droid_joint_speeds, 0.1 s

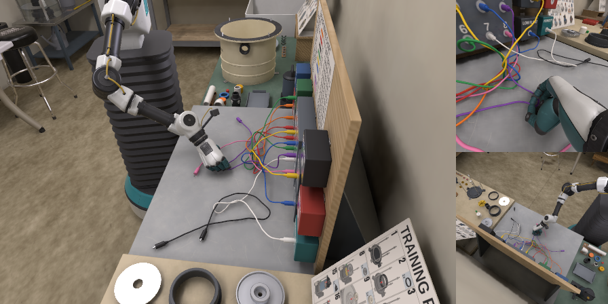R joints -25 53 81 1 -29 120, 351 -623 785, 48 12 -87, 24 -97 0, 0, tips 18 37 105, 20 48 107, 7 45 63, -10 43 56, -22 42 51. Torso joints 379. Base. Camera 306 -1494 1583, 4 77 -64, 99 -10 -5

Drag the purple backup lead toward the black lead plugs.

[-0.12, 0.11, -0.13, -0.06, 0.05, 0.37, 1.00, 0.000, 0.000, 0.000, 0.000, 0.000, 0.000, 0.000, 0.000, 0.000, 0.000, 0.000, 0.000, 0.000, 0.000, 0.000, 0.000, 0.000, 0.000, 0.00]
